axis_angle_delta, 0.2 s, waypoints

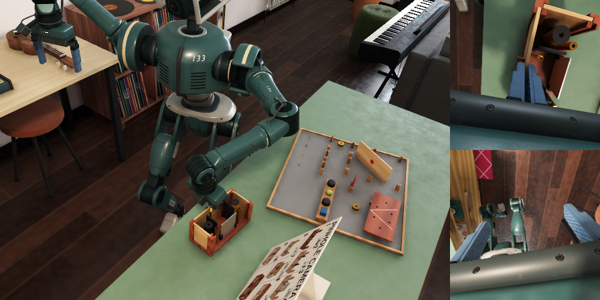R 393 -276 395, 0 0 -100, 0 -100 0, 110. L 491 255 92, -31 12 -94, 39 92 -2, 4. Base. Camera 1231 466 976, -73 -19 -65, -31 95 7

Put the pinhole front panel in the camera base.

right position: 0.0 0.0 0.0
left position: 0.0 0.0 -0.5; rotation: -0.63 -0.48 0.61 0.4; gripper: 0.0
